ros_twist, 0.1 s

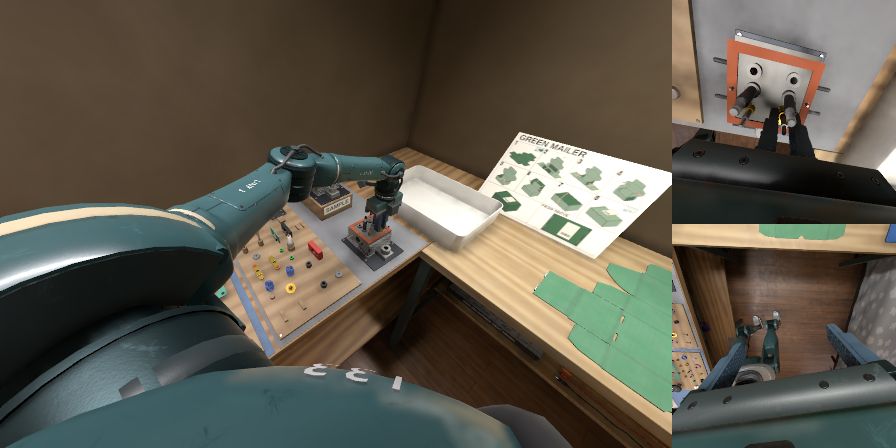R 367 -310 493, 0 0 -100, 0 -100 0, 110. L 613 272 77, 0 0 -100, 96 -27 0, 15. Base. Head 38 42. Camera 95 52 577, 58 46 -67, 62 -79 0

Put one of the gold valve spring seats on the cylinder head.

right_twist: {linear: {x: 0.000, y: 0.000, z: 0.000}, angular: {x: 0.00, y: 0.00, z: 0.00}}
right_gripper: {position: 0.110}
left_twist: {linear: {x: 0.000, y: 0.000, z: 0.000}, angular: {x: 0.00, y: 0.00, z: 0.00}}
left_gripper: {position: 0.011}
cmd_vel: {linear: {x: 0.000, y: 0.000}, angular: {z: 0.00}}
head: {pan: 0.00, tilt: 0.00}
